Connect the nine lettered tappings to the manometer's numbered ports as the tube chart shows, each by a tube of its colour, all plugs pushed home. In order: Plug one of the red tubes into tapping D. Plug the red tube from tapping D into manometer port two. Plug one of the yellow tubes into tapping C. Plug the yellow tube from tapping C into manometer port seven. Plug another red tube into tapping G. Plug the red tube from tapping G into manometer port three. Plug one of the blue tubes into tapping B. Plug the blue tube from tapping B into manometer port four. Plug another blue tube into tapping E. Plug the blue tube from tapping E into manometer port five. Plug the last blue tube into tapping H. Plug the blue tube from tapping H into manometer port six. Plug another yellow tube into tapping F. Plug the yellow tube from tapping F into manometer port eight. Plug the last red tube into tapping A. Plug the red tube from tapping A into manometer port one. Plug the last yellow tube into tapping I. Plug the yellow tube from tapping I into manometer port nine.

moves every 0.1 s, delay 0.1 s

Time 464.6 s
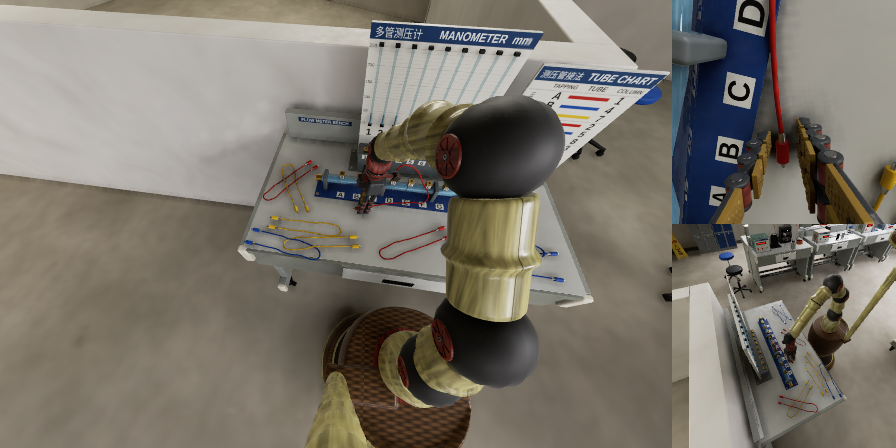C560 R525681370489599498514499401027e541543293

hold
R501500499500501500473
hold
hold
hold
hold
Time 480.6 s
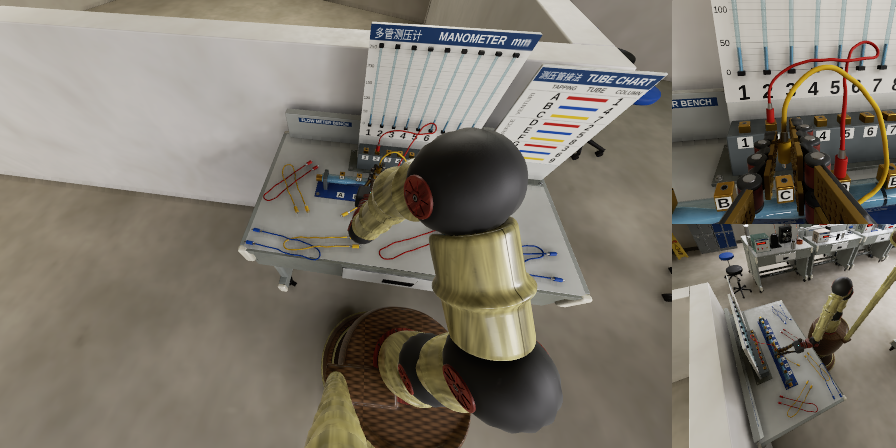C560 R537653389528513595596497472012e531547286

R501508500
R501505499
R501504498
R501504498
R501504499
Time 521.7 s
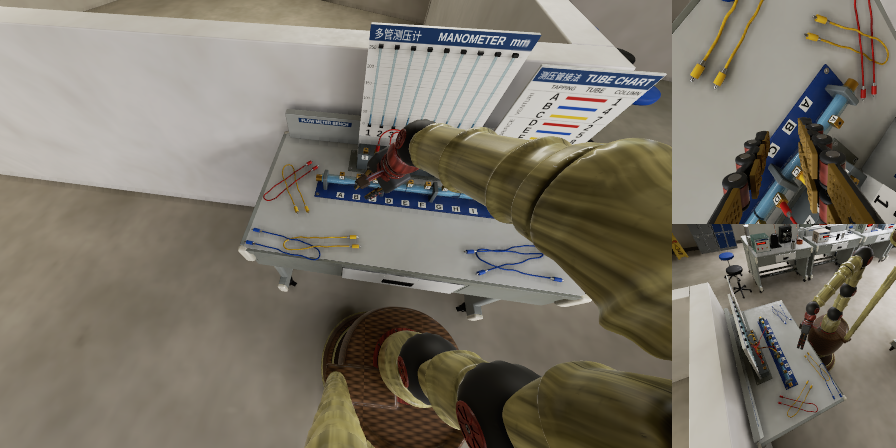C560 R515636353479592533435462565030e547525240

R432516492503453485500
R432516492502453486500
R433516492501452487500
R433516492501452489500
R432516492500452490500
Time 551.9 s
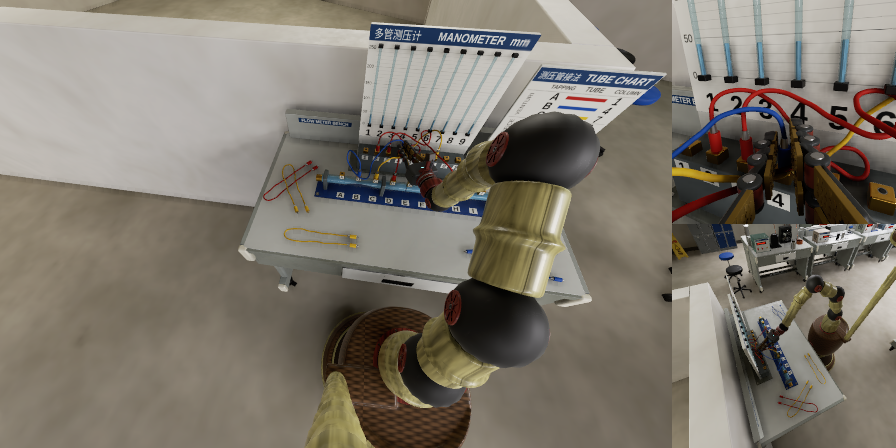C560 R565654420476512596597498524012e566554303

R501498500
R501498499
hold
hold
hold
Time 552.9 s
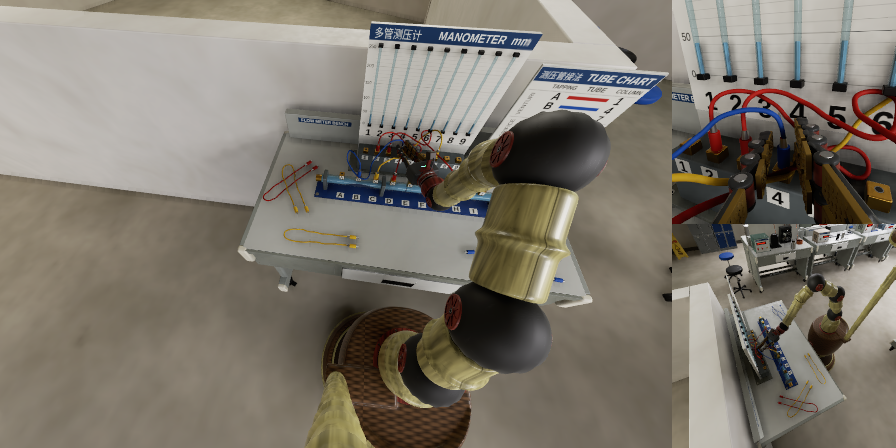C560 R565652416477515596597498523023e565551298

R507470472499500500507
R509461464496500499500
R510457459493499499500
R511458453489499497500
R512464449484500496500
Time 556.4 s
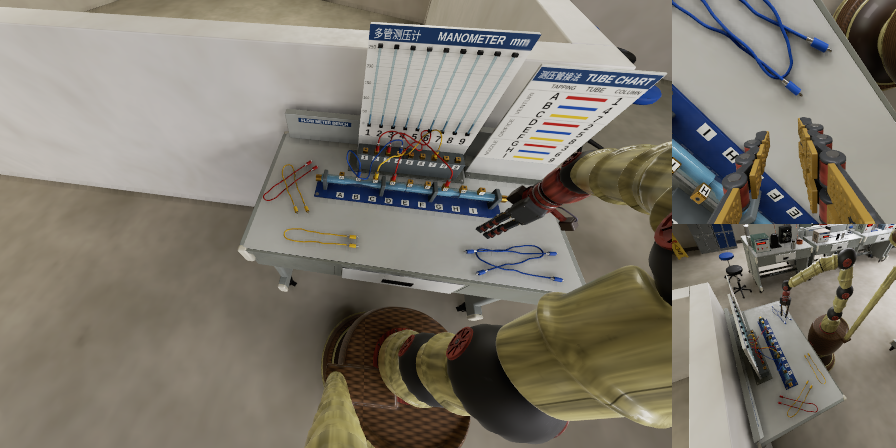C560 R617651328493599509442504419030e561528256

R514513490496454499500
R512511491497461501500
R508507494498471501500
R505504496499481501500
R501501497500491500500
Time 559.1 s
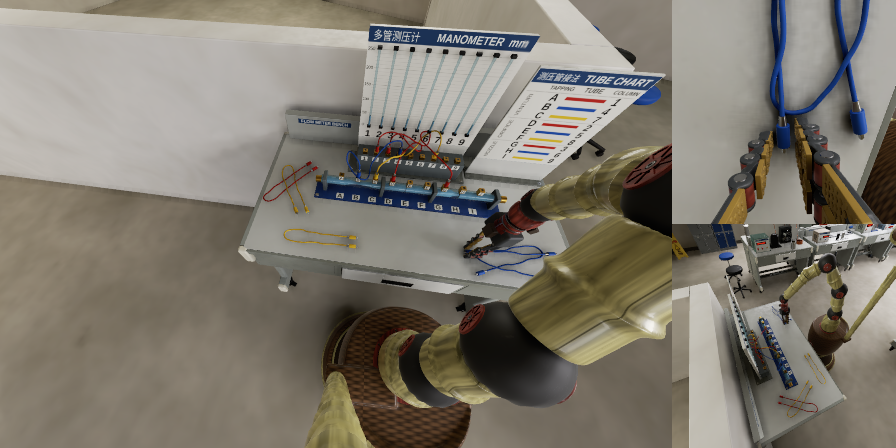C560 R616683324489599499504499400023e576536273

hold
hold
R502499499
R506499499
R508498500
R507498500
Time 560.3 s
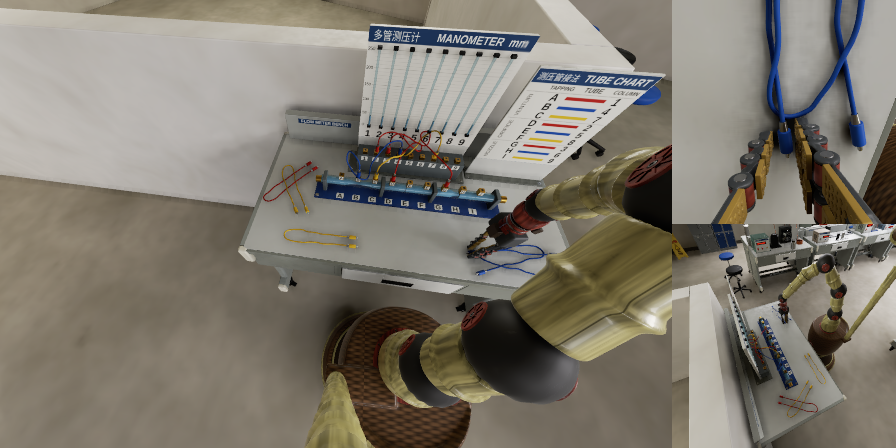C560 R620683324489599499504499400023e578537273

R499501499
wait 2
R499500504
R498499509
R498499512
R499499512
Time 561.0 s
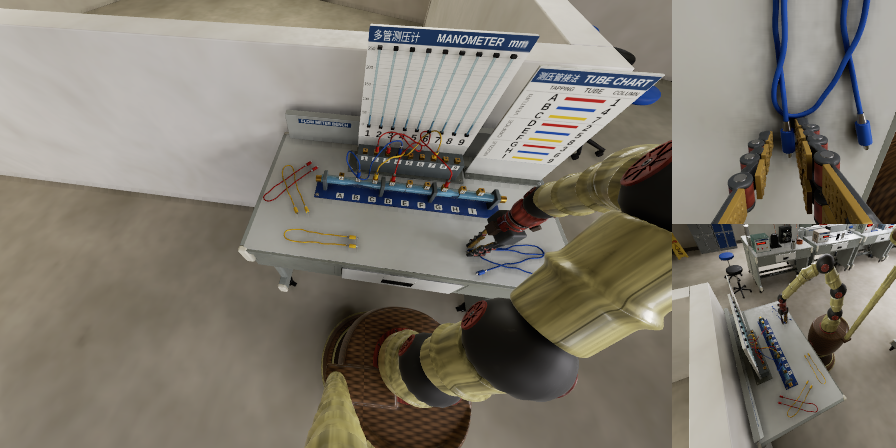C560 R619683327489599498504498400023e578538275

R503499507
R506499503
R507500500
R506501499
hold
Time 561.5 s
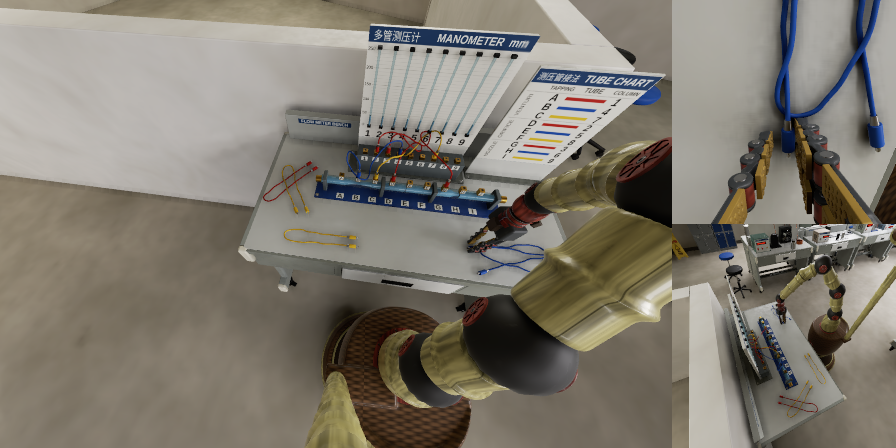C560 R622683329489599498504499400023e581539277

R502501499
hold
hold
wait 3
R504500499
R508499499
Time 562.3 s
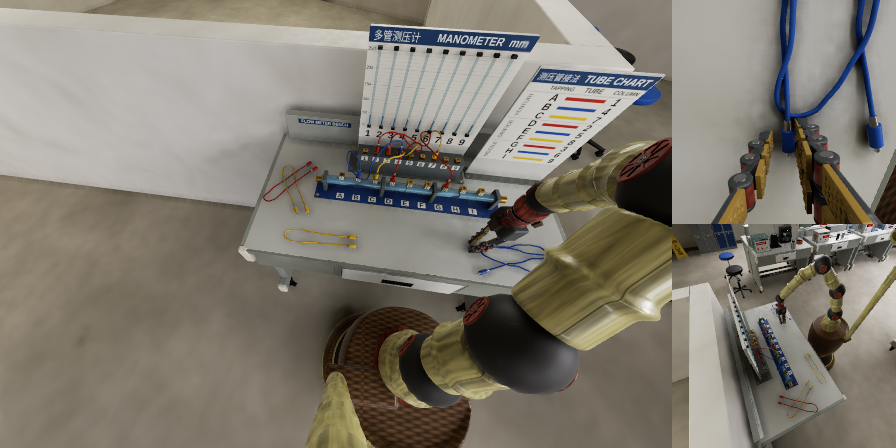C560 R623683329489599498504499400023e581539277

R510500499
R508501500
R504501500
hold
hold
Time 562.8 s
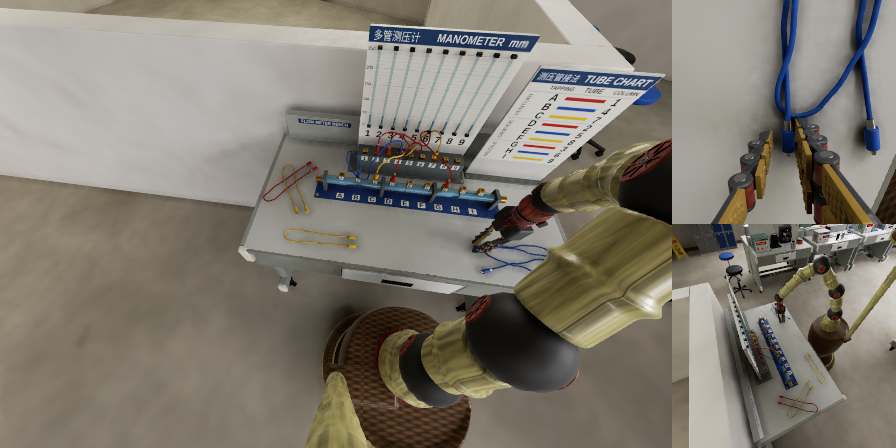C560 R626683329489599498504499400023e583540277

hold
hold
R500494499
R501487499501502500500
R504478497500509499500
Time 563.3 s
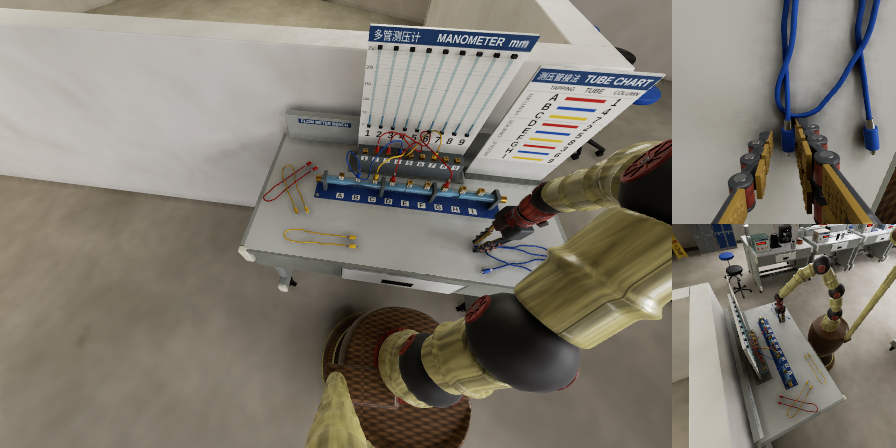C560 R626681329489599499503499400023e581539276

R508473493498517498507
R515474491497527498500
R522479489496537498500
R527484487496545497500
R529488485496550496500
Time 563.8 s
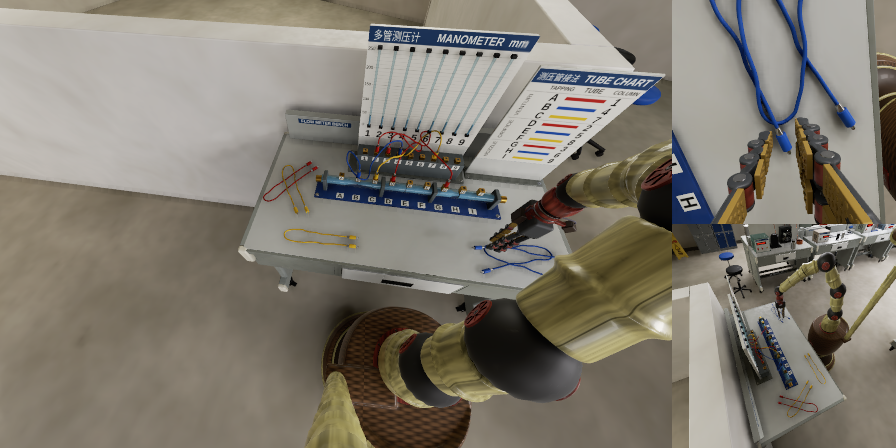C560 R635671325492600499451495413030e580536270

R529491484496552496500
R530491484497552496500
R530491485498552496500
R529491484498552496500
R529491484498552495500
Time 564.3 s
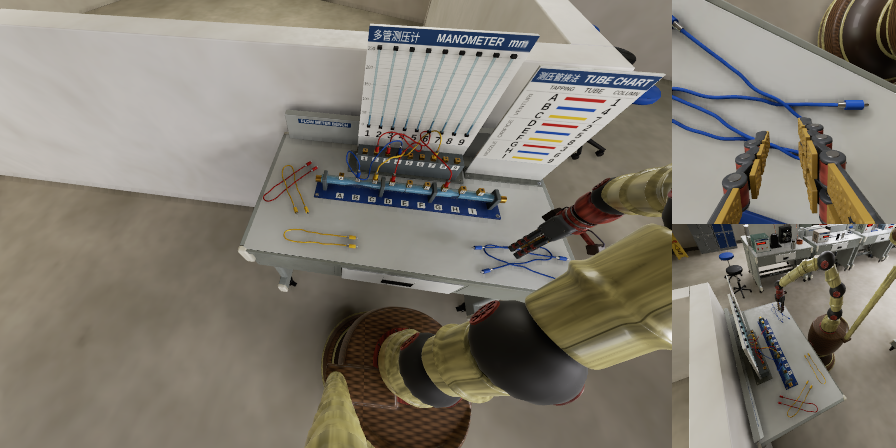C560 R651667317497600499401497488030e584536267

R530491484498552495500
R530491485500552495500
R530490485501552495500
R530490485501552495500
R530490484501552496500
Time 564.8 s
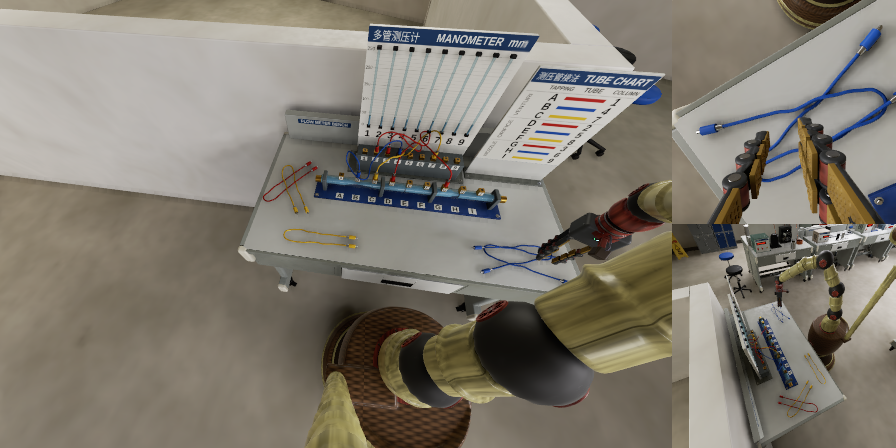C560 R667663309503600498432504573030e588538265

R530491484502552496500
R529491485503551495500
R525492486503546495500
R521493488502539496500
R516494491502529497500
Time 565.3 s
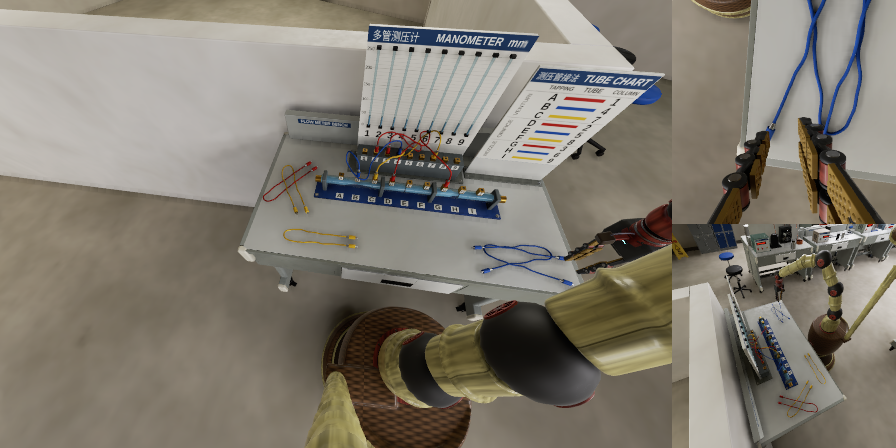C560 R681659302508600497510502599030e593539263

R510496494501519498500
R504497497501509498500
R500497498500503499500
hold
R499498499
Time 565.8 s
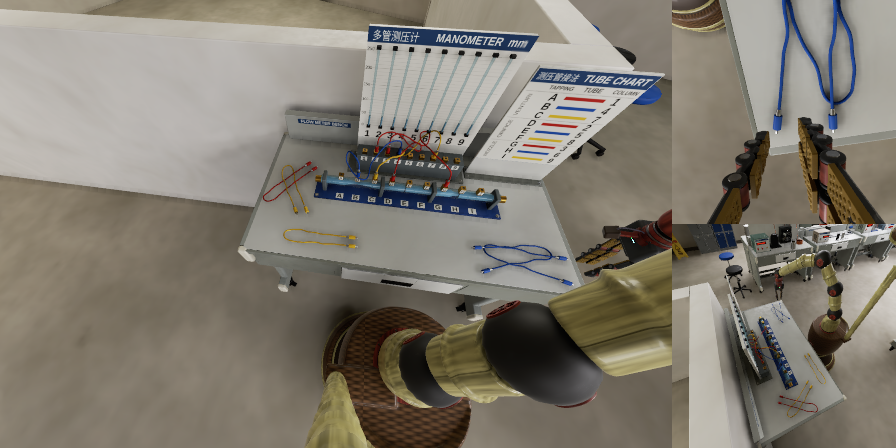C560 R684658301509599496527501596030e594540263

R499501499500500500497
R500511498500503500500
R501523496500506500500
R502539494500509500500
R503548493501510499500
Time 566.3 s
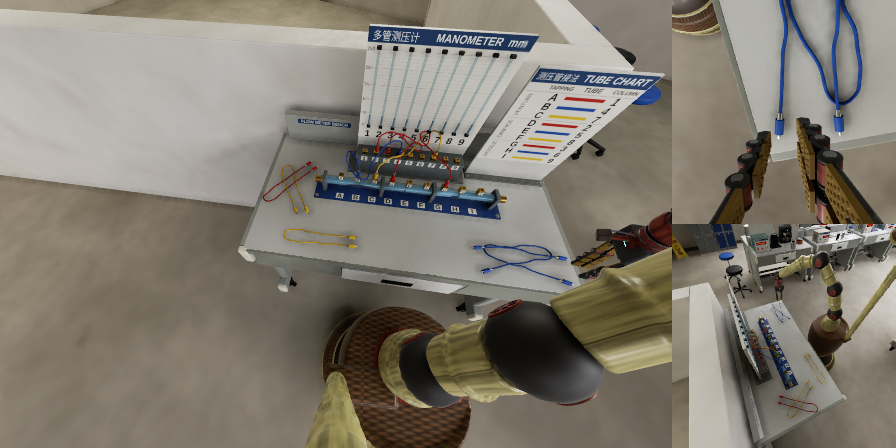C560 R685668300509600495535501594027e599543265

R502543494501508499500
R501530496500504499500
R499516498
R498509499
R499502500
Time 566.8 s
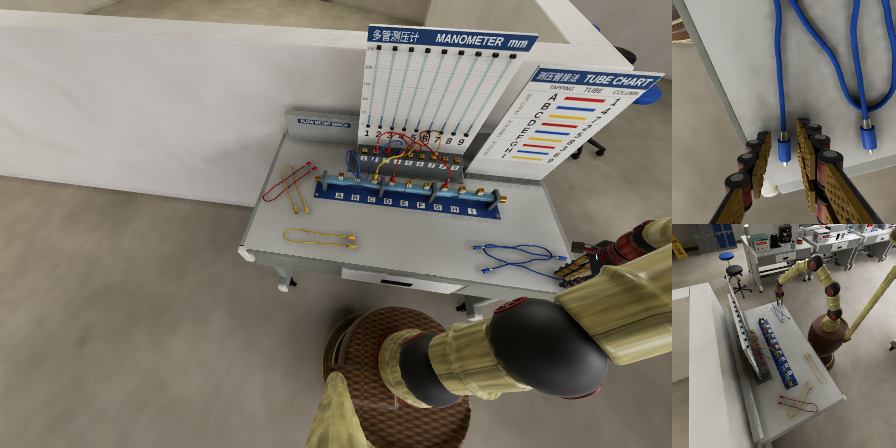C560 R685683298509599495542501591027e605548267

hold
hold
R499501499
R499502499
hold
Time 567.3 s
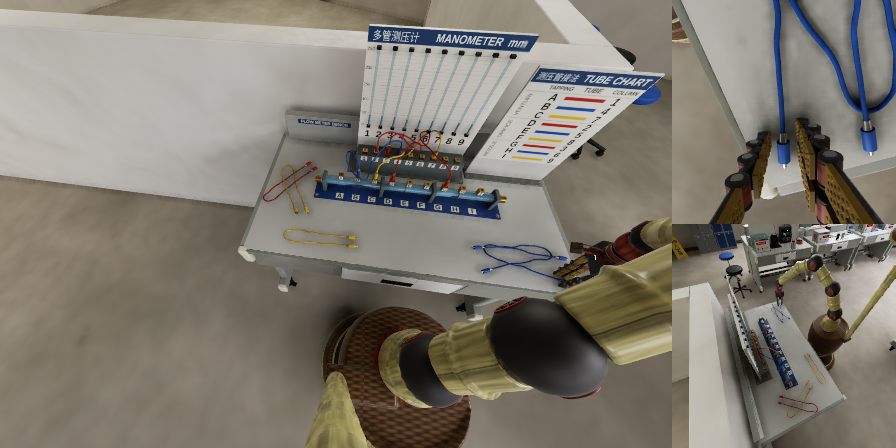C560 R686683298509599495542501591027e605549267

hold
R499502499500500500473
hold
hold
hold
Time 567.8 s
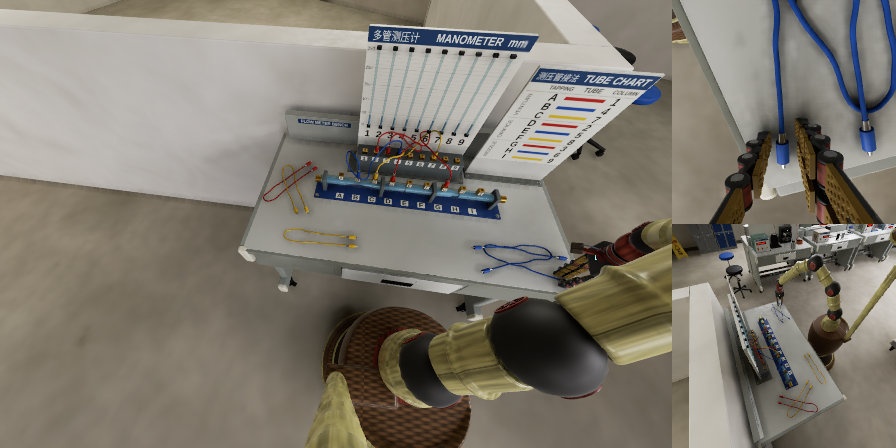C560 R686684298509600496541500591026e605549267

hold
hold
hold
hold
hold
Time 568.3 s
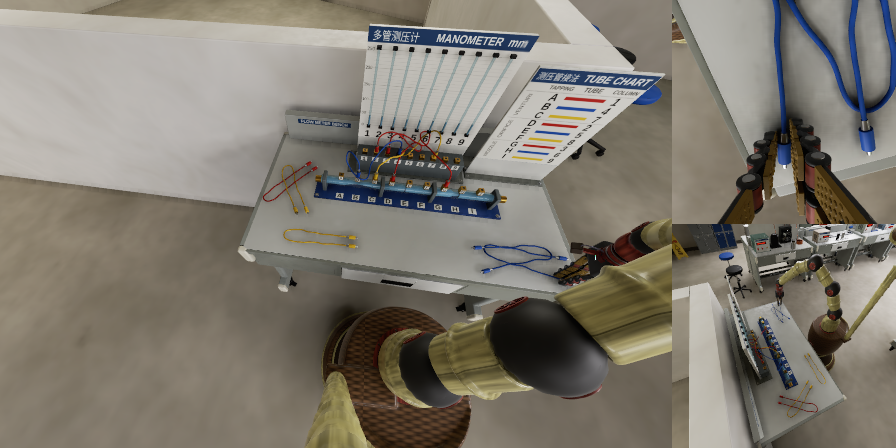C560 R686684298509599496542500591013e605549267

hold
hold
hold
R498493498
R497483499
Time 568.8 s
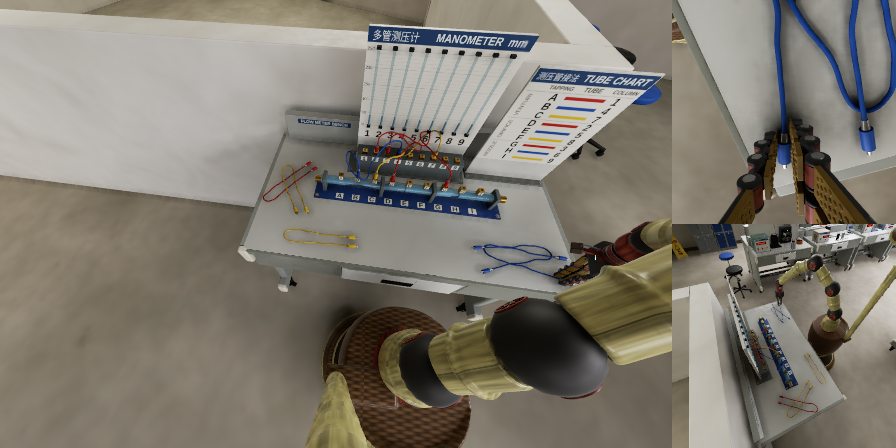C560 R686683298509600496542500591012e605548267

R496468503500500501500
R492456507
R489445513501500503500
R484439517501500504500
R482437521501499505500
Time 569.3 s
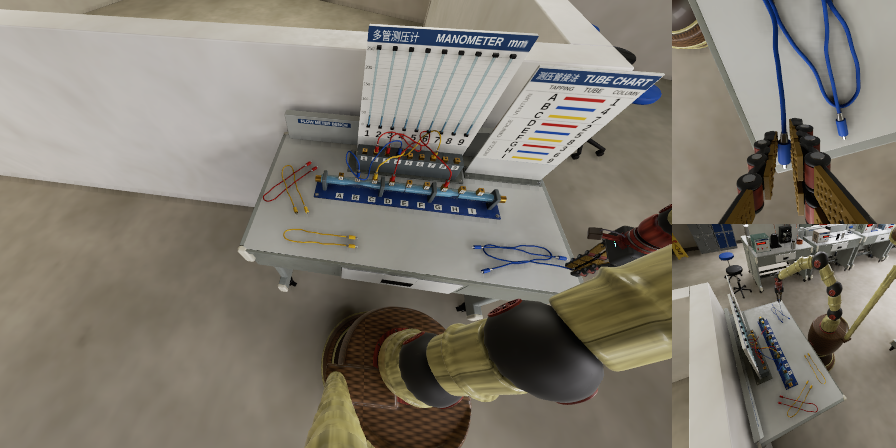C560 R682661303506600496541501591012e595541265

R480438523501499505500
R480437524502499505500
R479438524502499506500
R478437524502500506500
R479437525502500506500
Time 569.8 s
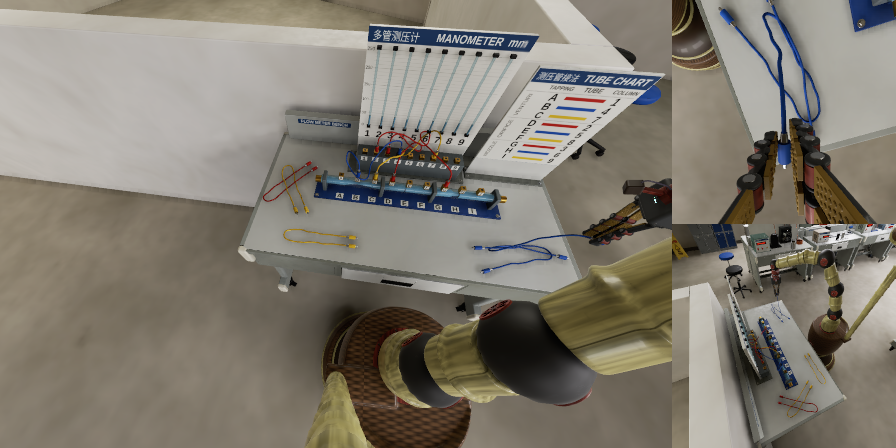C560 R672630316498600499540502592012e585535264

R479437525502499505500
R479438524502499505500
R480437522503499505500
R481436519505499504500
R484435515508499502500
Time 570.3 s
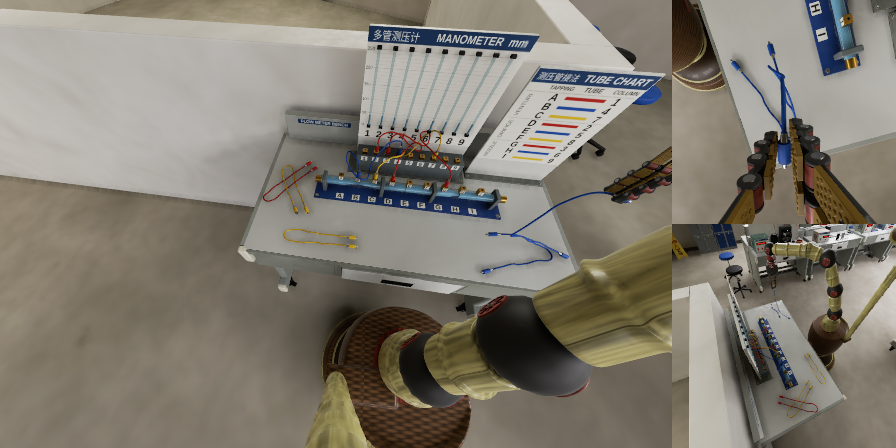C560 R662598328491600504538500592012e582533265

R486433511511500499500
R487431508514500497500
R488430505515500496500
R490430504516499496500
R491432504516499496500
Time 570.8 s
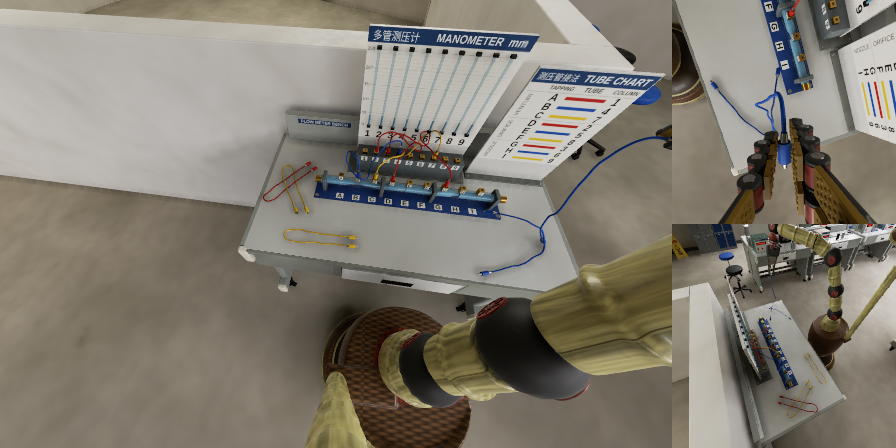C560 R656563333496596526537477590012e576530260

R492439504514500496500
R492448503512500496500
R494462502509500497500
R496474501506500498500
R498487500
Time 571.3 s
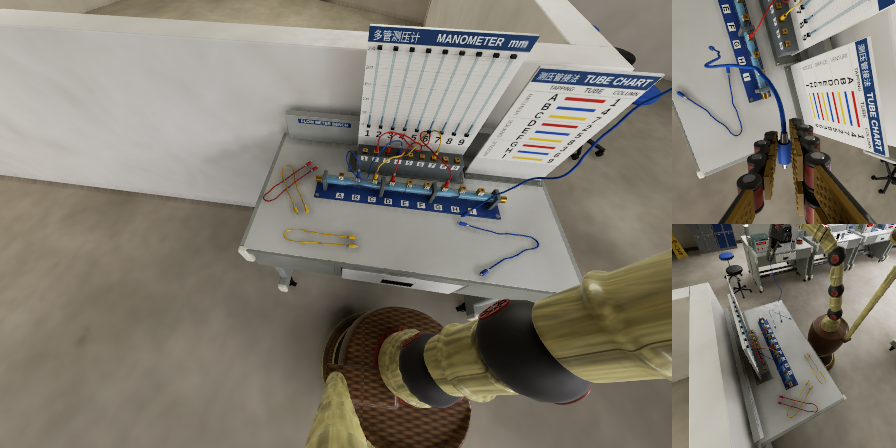C560 R654540335502590544535458584012e574529257

hold
hold
R498499499501500500500
hold
R498498498
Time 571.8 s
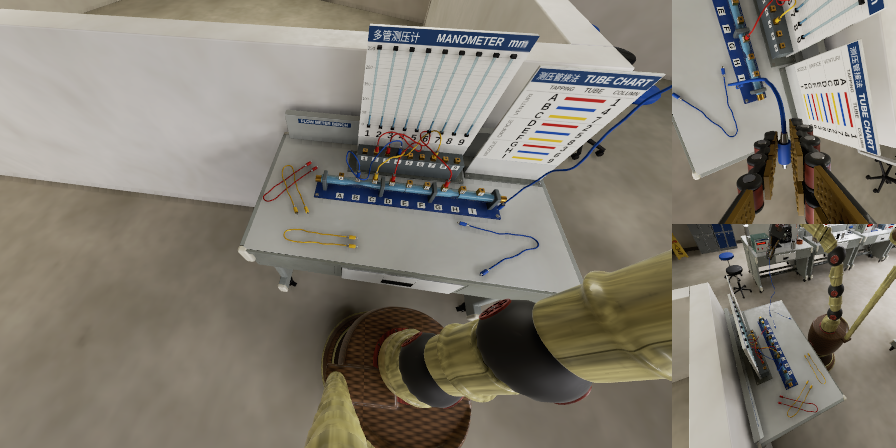C560 R653539335502589545535457583012e574529257

hold
hold
hold
hold
R494504496500499501500
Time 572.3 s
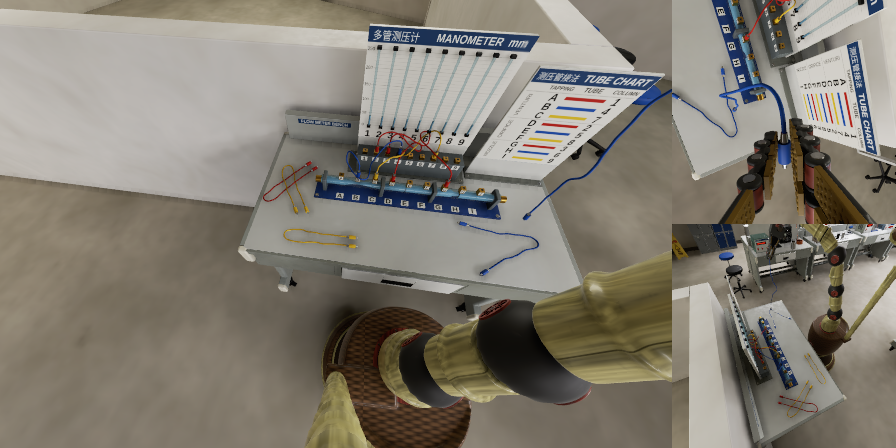C560 R654539335502589545535457583012e574529257

R488511493499499503500
R479521488499498506500
R472530484499497508500
R465540479499497510500
R460545477498496512500
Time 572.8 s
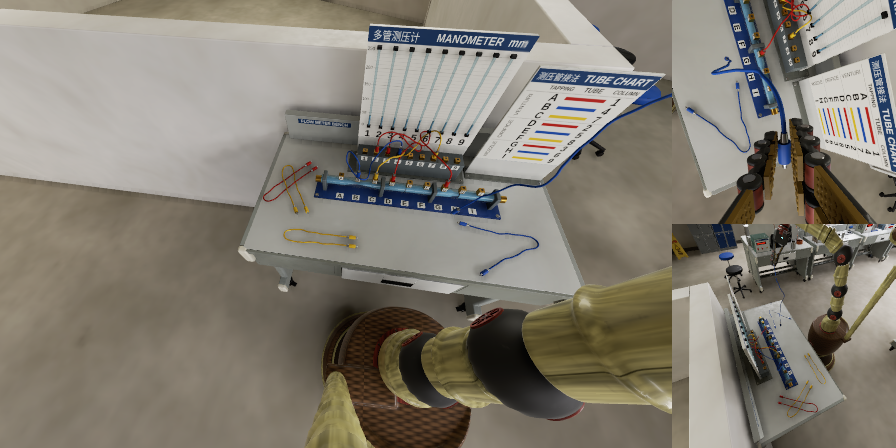C560 R643553329491589544536462585012e563526250

R458548477498496513500
R459548480498497513500
R460547489500500512500
R460545501503504511500
R461543515507509510500
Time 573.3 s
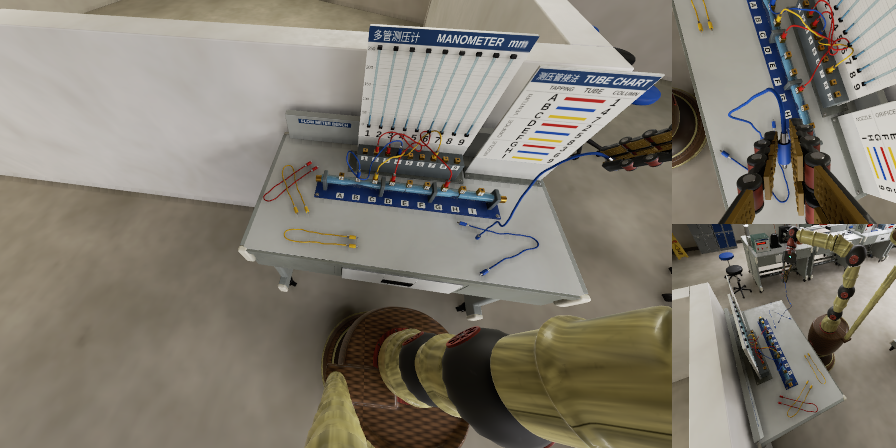C560 R622578323471585545543469585012e550525242

R463541527510513510500
R465539536511516510500
R466539540512517511500e486500490
R466538542513517512500e491499492
R466538542514517513500
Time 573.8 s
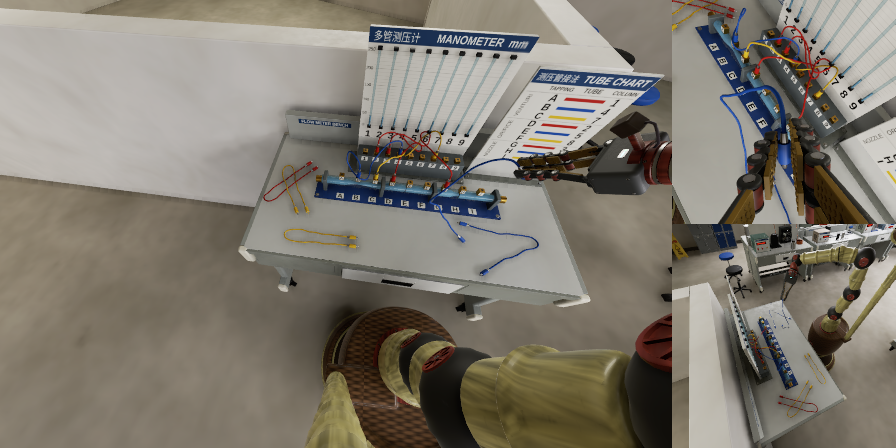C560 R604601341471568567569466564012e542526237

R466538542515516514500
R467538542515515515500
R468537541514513516500
R468537540514512516500
R468537540514511517500
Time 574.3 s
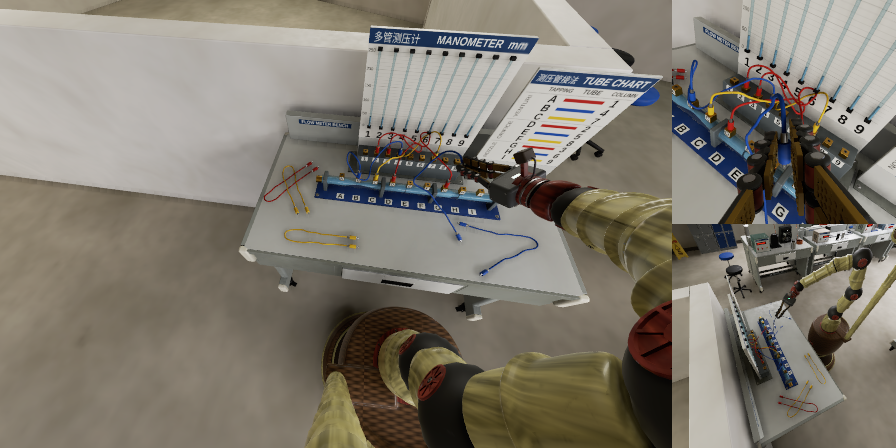C560 R587621364475542587589475537012e548528242

R469538539514510517500
R471540537513508516500
R474542533512507515500
R480541526510505512500
R486537518508503508500
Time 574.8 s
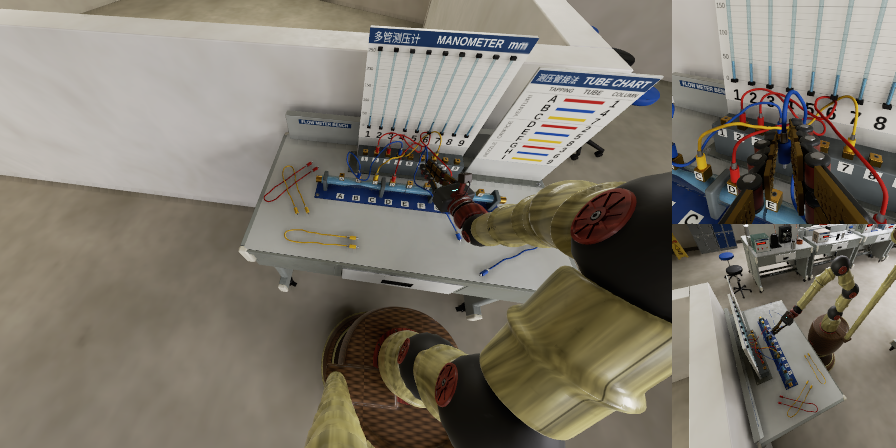C560 R572643381480518596598495521012e562540268

R493528510505502505500
R497519504
R499509500
hold
hold
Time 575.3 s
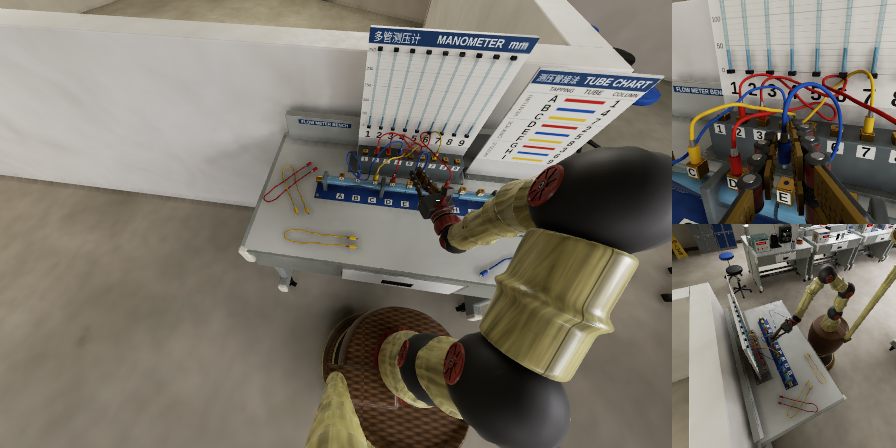C560 R570653384481513597598498519012e566548280

hold
hold
hold
R501498500
hold
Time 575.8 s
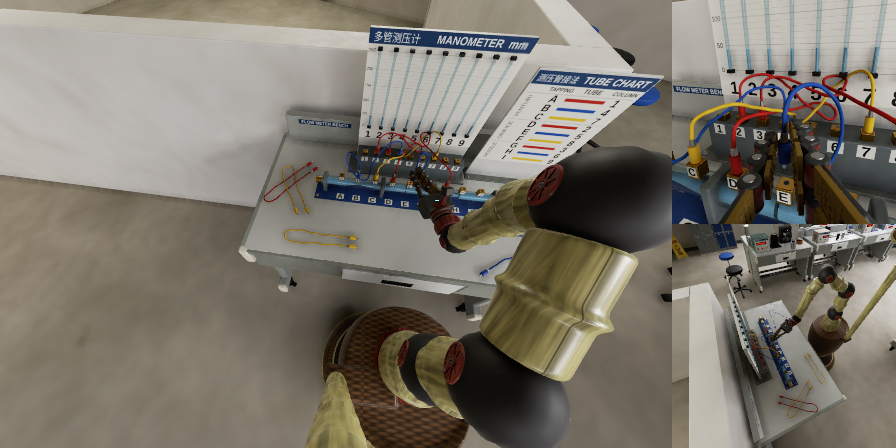C560 R570653384481513597598498519012e566548280

hold
hold
R500505499
R500510499
R500511500
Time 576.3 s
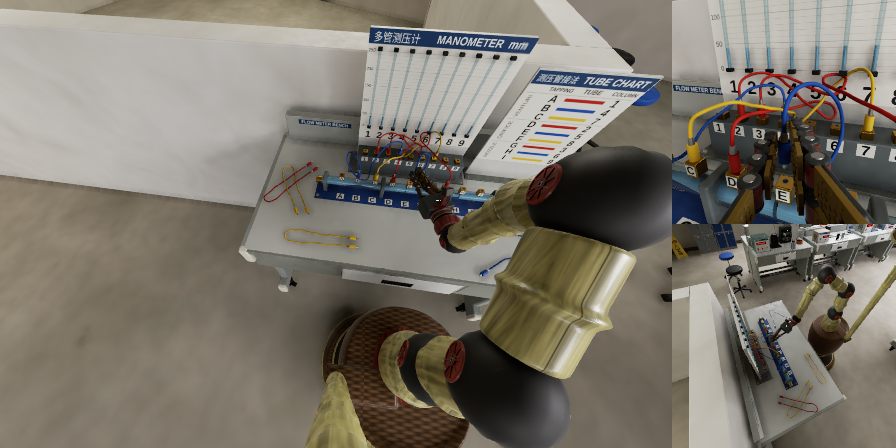C560 R571655384481513597598498519012e567549282

R500508500
R500506498
R500505498
R500504499
R500504499
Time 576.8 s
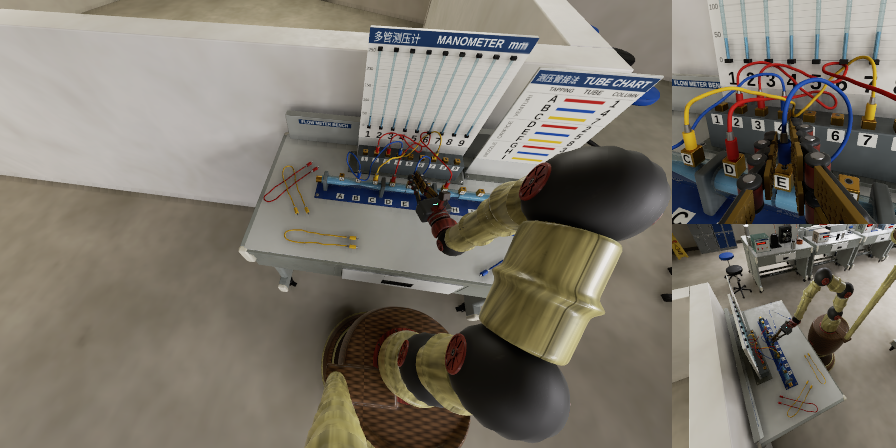C560 R571659384481512597598498519012e568552285

hold
hold
R500502500
hold
hold
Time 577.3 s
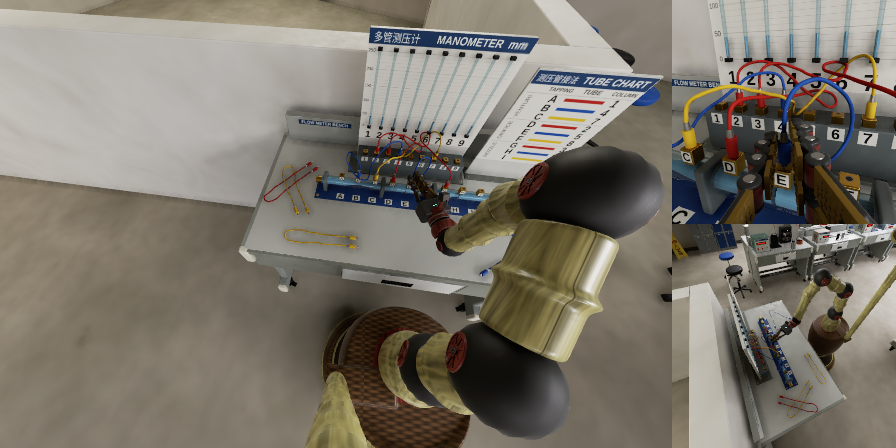C560 R571659385481512597598498519012e569552286

R500504499
R500507498
R500509498
R500511498
R500510498
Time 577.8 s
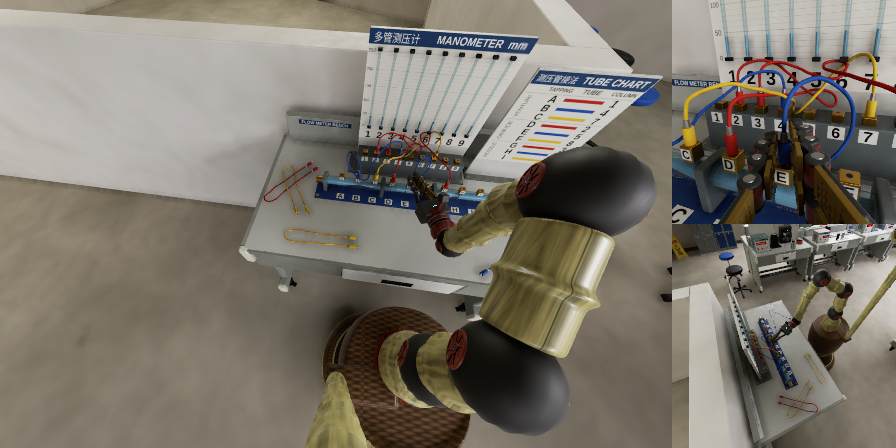C560 R571661385481511598598498519012e570554288

R500510498
hold
hold
R500504499496500500510
R500499499
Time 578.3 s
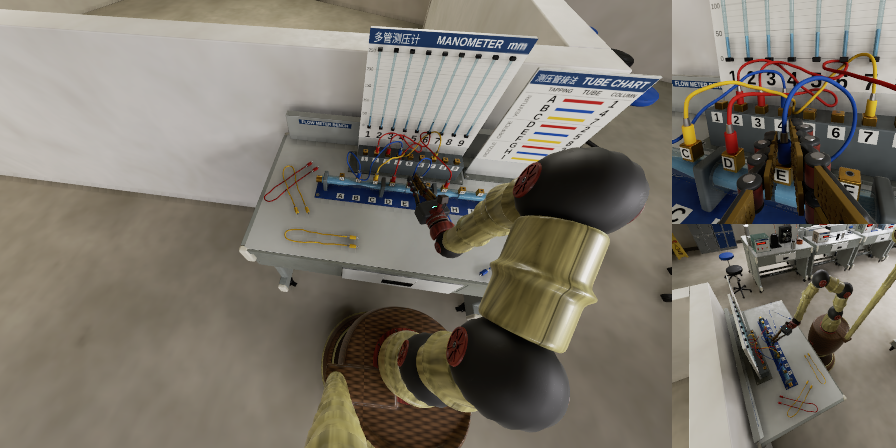C560 R571661385481510598598498519012e570555288

R500498499
hold
hold
hold
hold
